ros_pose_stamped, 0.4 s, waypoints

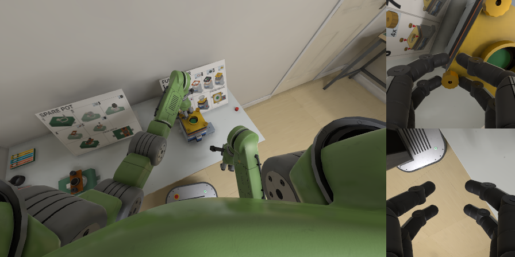R 237 -194 184, 0 0 -100, 95 -32 0, 37, tips 18 -27 146, 18 26 147, -18 26 146, -18 -26 146. L 543 -28 159, 0 0 -100, -77 -63 0, 7, tips 18 14 144, 18 -9 144, -18 -19 147, -18 18 146. Base. Camera 94 -11 859, 44 -7 -89, -17 -99 0
right_pose: {position: {x: 0.2371, y: -0.1939, z: 0.1840}, orientation: {x: 0.814, y: 0.581, z: 0.001, w: 0.001}}
right_gripper: {position: 0.0370}
right_thumb: {thumb_x: 0.0181, thumb_y: -0.0266, thumb_z: 0.1460}
right_index: {index_x: 0.0184, index_y: 0.0263, index_z: 0.1465}
right_middle: {middle_x: -0.0184, middle_y: 0.0259, middle_z: 0.1463}
right_ring: {ring_x: -0.0184, ring_y: -0.0259, ring_z: 0.1464}
left_pose: {position: {x: 0.5431, y: -0.0284, z: 0.1593}, orientation: {x: -0.904, y: 0.427, z: 0.001, w: 0.002}}
left_gripper: {position: 0.0070}
left_thumb: {thumb_x: 0.0184, thumb_y: 0.0139, thumb_z: 0.1442}
left_index: {index_x: 0.0184, index_y: -0.0092, index_z: 0.1436}
left_middle: {middle_x: -0.0184, middle_y: -0.0186, middle_z: 0.1465}
left_ring: {ring_x: -0.0184, ring_y: 0.0181, ring_z: 0.1464}
base: {forward: 0.0000, left: 0.0000, turn_left: 0.000}

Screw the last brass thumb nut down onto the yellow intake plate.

right_pose: {position: {x: 0.2367, y: -0.1937, z: 0.1840}, orientation: {x: 0.814, y: 0.581, z: 0.001, w: 0.001}}
right_gripper: {position: 0.0373}
right_thumb: {thumb_x: 0.0179, thumb_y: -0.0275, thumb_z: 0.1468}
right_index: {index_x: 0.0184, index_y: 0.0264, index_z: 0.1466}
right_middle: {middle_x: -0.0184, middle_y: 0.0252, middle_z: 0.1464}
right_ring: {ring_x: -0.0184, ring_y: -0.0253, ring_z: 0.1465}
left_pose: {position: {x: 0.5322, y: -0.0156, z: 0.1598}, orientation: {x: -1.000, y: -0.012, z: 0.003, w: 0.001}}
left_gripper: {position: 0.0297}
left_thumb: {thumb_x: 0.0184, thumb_y: 0.0228, thumb_z: 0.1462}
left_index: {index_x: 0.0184, index_y: -0.0226, index_z: 0.1461}
left_middle: {middle_x: -0.0184, middle_y: -0.0225, middle_z: 0.1464}
left_ring: {ring_x: -0.0184, ring_y: 0.0223, ring_z: 0.1462}
base: {forward: 0.0002, left: 0.0000, turn_left: 0.000}
